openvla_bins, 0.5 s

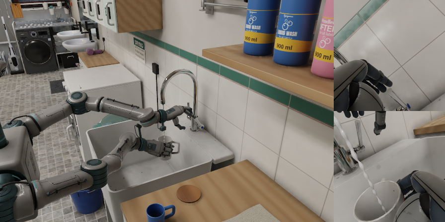R -11 182 1390, 40 15 90, 89 19 -42, 70, tips 15 5 123, 21 91 122, 4 89 123, -13 86 119, -28 86 105. L 105 52 1301, 63 51 59, -64 77 1, 58, tips 15 -10 122, 21 -85 123, 4 -83 123, -12 -86 120, -27 -87 105. Camera 1593, -3 -90 -44

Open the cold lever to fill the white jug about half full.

128 128 128 128 128 128 151 128 128 128 128 128 128 128 128 128 128 128 128 128 128 128 117 139 128 123 124 136 164 128 128 128 128 128 128 128 128 128 128 128 128 128 128 128
